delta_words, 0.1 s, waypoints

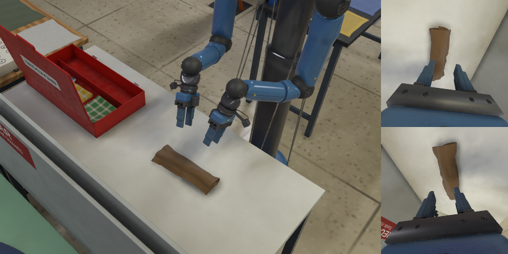R 5 1125 1099, -10 85 -52, 59 47 65, 46. L 108 1125 1010, -35 88 -31, -60 -46 -65, 49. Base. Camera 1305, 2 72 69, 100 -3 0

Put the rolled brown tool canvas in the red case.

R left 34 down 25 away 3 tipaway 2 tipright 2 open 26 L right 11 down 26 near 33 tipaway 7 cw 2 tipright 2 open 22 B500500500
